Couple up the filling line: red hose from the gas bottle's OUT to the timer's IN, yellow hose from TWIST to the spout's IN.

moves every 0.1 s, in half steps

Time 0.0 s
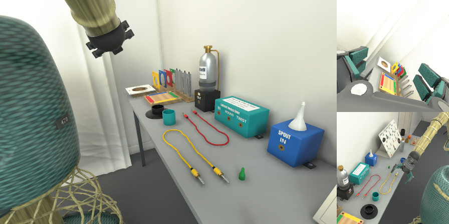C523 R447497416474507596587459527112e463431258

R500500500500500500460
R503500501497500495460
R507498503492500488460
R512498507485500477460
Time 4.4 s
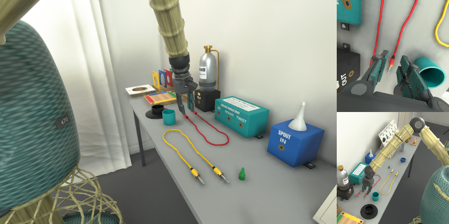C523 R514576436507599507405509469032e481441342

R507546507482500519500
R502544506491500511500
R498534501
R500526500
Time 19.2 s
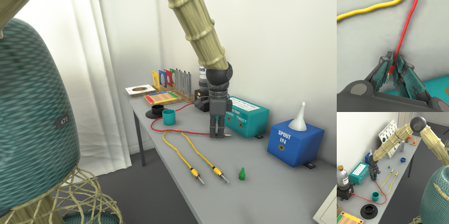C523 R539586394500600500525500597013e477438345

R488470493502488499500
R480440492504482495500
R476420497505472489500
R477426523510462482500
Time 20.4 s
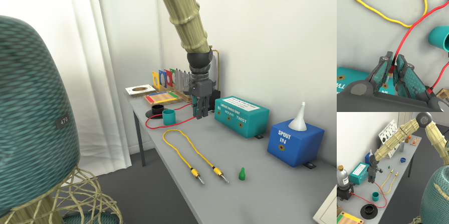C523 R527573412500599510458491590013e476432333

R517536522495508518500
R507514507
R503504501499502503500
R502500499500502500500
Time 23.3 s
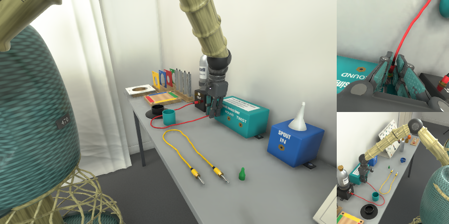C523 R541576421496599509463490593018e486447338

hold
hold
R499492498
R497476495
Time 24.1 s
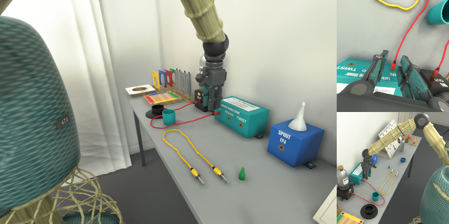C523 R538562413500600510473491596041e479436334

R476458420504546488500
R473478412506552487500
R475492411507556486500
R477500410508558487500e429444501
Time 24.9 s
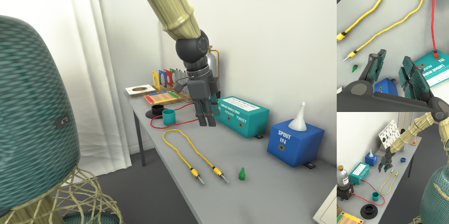C523 R526560374525596512550476583044e450410331

R475528404512558499500
R475534404513558501500
R475532411511554502500
R477528422510546501500
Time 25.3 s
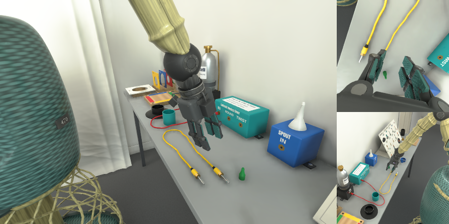C523 R521567354529595510579470553044e447409329

R484522439507536500500
R489516457506526501500
R492510477503514501500
R496504491500506500500
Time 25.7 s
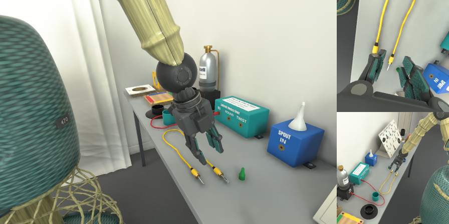C523 R519570346531595509587468538044e448409326

hold
hold
hold
R506506501497500509488
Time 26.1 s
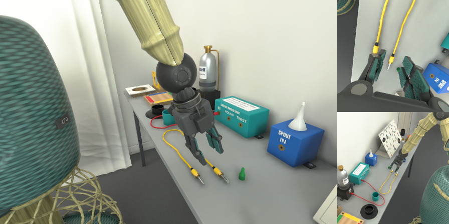C523 R519570346530595508587469538044e448409327

R512516504495500518500
R523530506493502529500
R526540507490502535500
R522548505490500533500
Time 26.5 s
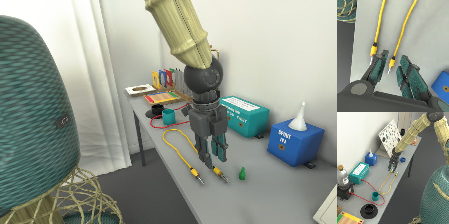C523 R523577347509600502592491539032e457415331

R517550503493500526500
R508542502
R503532501499502503468
R498516501
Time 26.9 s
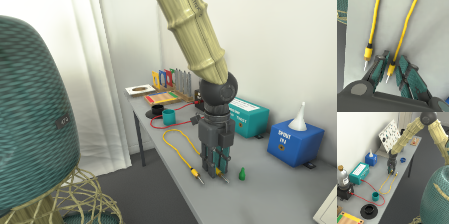C523 R525585347500600500592500538019e467423333

hold
R500504500500498500500
hold
R500504500500500500500
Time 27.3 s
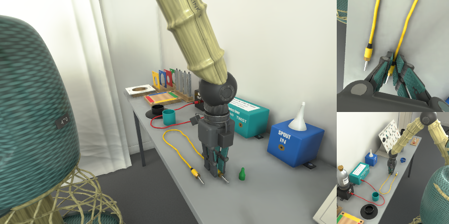C523 R525585348500600500592500539012e467424334

hold
hold
R497490495502492499500e496492479
R491474489502480499500e484478465
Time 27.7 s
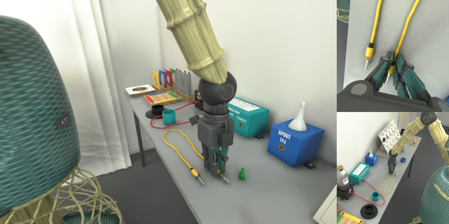C523 R524584347500600500591500543012e466423332

R485450481501468497500e466462453
R481434474499458496500e453452443
R479430475500450493500e446450437
R482436481499444488500e446456437
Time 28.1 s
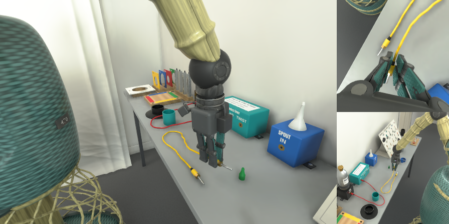C523 R520571342505600501572495570012e457414321

R493456493499442484500
R501480504498442479500
R508500519496444476500
R512510533495444474500
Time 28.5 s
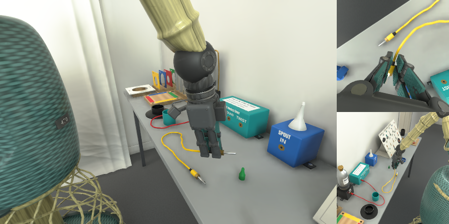C523 R521567344520598505534489593012e451409315

R516510549492442481500
R522510567491442489500
R530510586488444501500
R534512599488446510500e562544493
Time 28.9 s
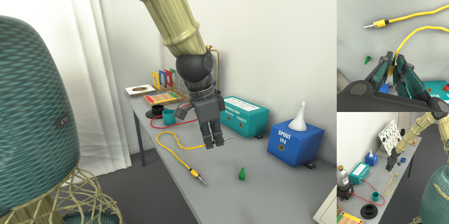C523 R526570360521597506492495600012e456413320

R540514601488454518500e579558482
R545518593489462519500e588570488
R548522581492472520500
R545524568493482519500
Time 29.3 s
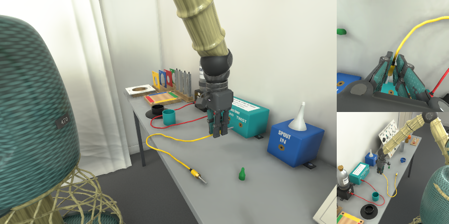C523 R536574379505600502467500594012e473427318

R535520549495488515500
R524514530497494509500
R512506514498498504500
hold
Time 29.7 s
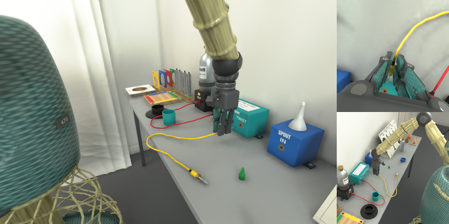C523 R541576384499600499463500593012e482436321

hold
hold
R514498507
R526496514499498503500
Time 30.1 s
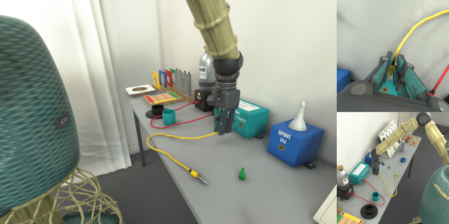C523 R543576385499600499463500593012e482437322

R527498516
R525500512
R524498511
R525498512
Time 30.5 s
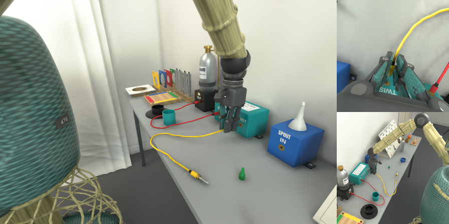C523 R548576388497600499462500593012e485440323

R528500513
R529498512
R530498513e514520503
R529500512
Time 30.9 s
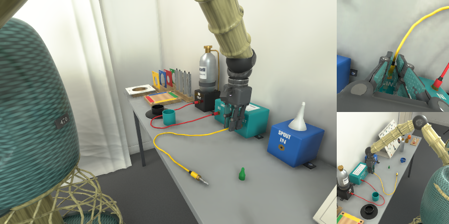C523 R553576390496600498462500593012e488444324

R520500508
R504498502
R497498499
R494498499
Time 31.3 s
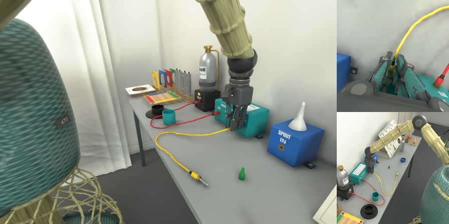C523 R554576390497600499462500593012e488445324

R494498499
hold
hold
R494498499500500500515
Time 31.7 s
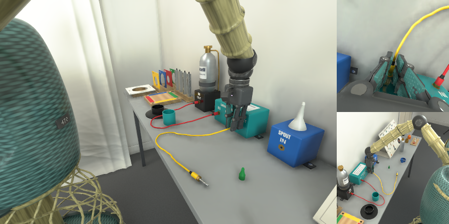C523 R554576390498600499462500593013e488444324

hold
hold
hold
R497492499
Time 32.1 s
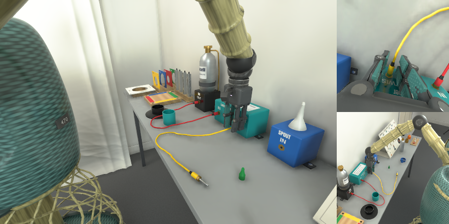C523 R553576390498600499462500593028e487444324

R494476499
R488454493502502499500
R480436487501506497500
R466430474503518493517
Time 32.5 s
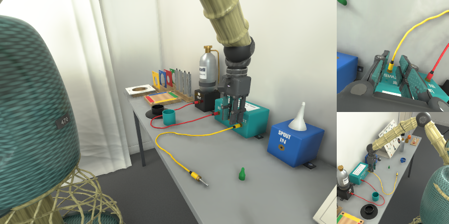C523 R550565388500600500466500594028e482437322

R450438457506532487500
R438458443508544483500e412412479
R432478437511550481500e408418491
R431496435515554483500e408426506
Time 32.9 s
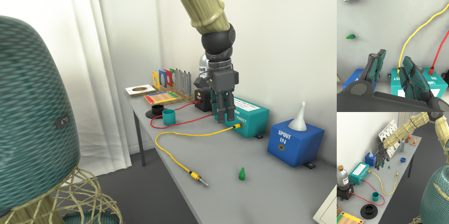C523 R536558376514599505498495600045e464419318

R430504431516554485500
R429510429516556487500
R427518429514556493500
R425526427515556497500
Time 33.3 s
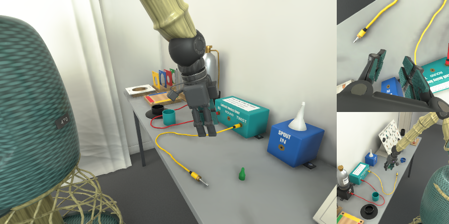C523 R521561360525596509538481591045e447407323

R425534427514556500500
R429536432513554501500
R439532440513546501500
R452526453509536503500
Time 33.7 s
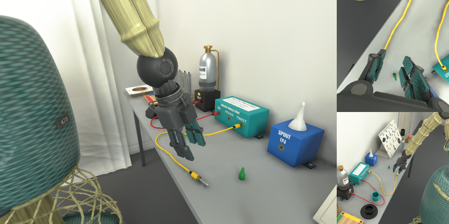C523 R506568346529595509568473568045e441404325

R466518467507526503500
R481510482503514501500
R491504494
hold
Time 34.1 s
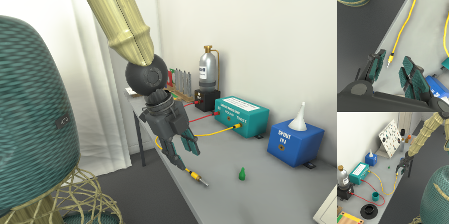C523 R503570343529595509574472561045e441404325

hold
hold
R505508504498500508488
R511518505495502518500
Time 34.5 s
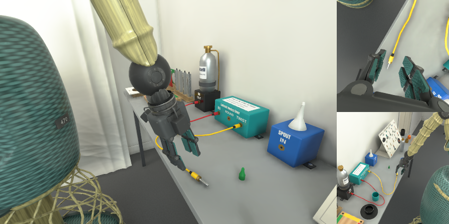C523 R503570343527596508575474561045e442405325

R518532505493502529500
R522542507490502535500
R519550507491502530500e574548504
R512552504493500522500e565546508
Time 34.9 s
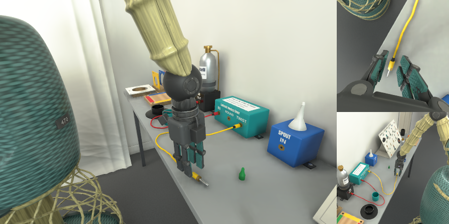C523 R507580344503600501580497560033e455413326

R506542501496500512500
R503530501499500503467
R500516500
hold
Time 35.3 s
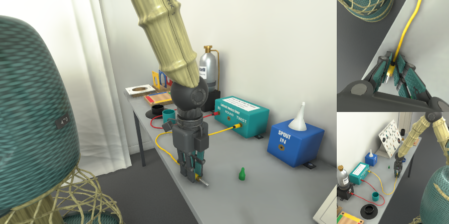C523 R508586344500600500579500561013e462418327

hold
hold
hold
R505488504500496500500
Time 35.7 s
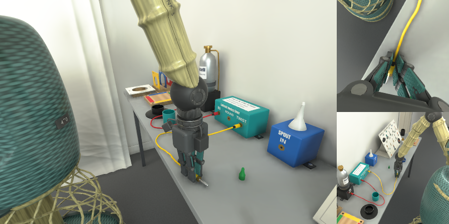C523 R508585344500600500579500561012e462418327

R510468508502488499500
R519444511501476494500
R528430513501464490500
R536440515501452487500
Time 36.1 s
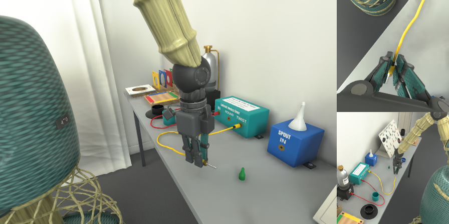C523 R513573347505600501565496576012e455413323

R542460513501444483500
R545474511498442479500
R544478509497442478500
R544482509495442477500
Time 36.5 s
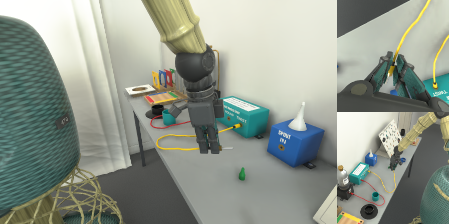C523 R522568349518598505525490596012e453411316

R548484507493444478500
R562484507489446483500e519512471
R581484506486448493500e542526451
R599496502484456508500
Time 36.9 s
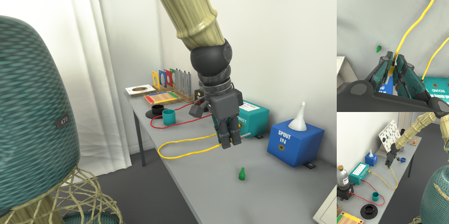C523 R537565350524597505484499599012e458414310

R602514495483468521500
R586536489483476525500
R561552484486478526500
R536548486489484519500
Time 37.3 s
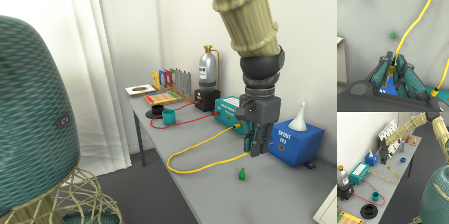C523 R554573347504600497466504594012e478432299

R521536491494490513500
R508516497497494507500
R500504500498498501500
hold
